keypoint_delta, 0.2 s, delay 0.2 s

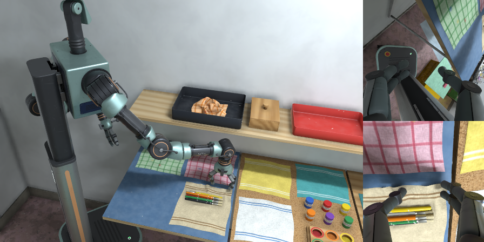R 224 1159 1147, 1 100 4, 96 0 -27, 69, tips 0 -44 145, 12 43 147, -12 43 147. L -351 1141 1436, 39 83 -40, 42 -55 -72, 59, tips 0 39 146, 12 -38 146, -12 -38 146. Base. Camera 1975, 1 56 83, 100 -2 0

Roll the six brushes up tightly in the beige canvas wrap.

R482494490540499504460500505t500521500i500480500m500480500 L500500500502498497498502503t500500500i500500500m500500500 B500500500
